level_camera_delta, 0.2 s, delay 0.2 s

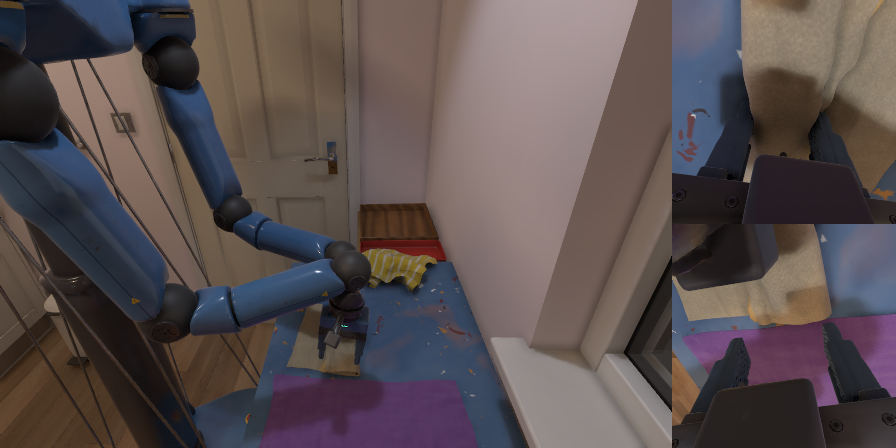R -21 612 528, -14 99 1, 98 14 -11, 66. L -9 666 646, 0 100 0, -99 0 11, 50. Base. Camera 1504, -2 48 87, 100 5 0

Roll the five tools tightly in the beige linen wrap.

R500500500 L501500500500500500497 B500500500
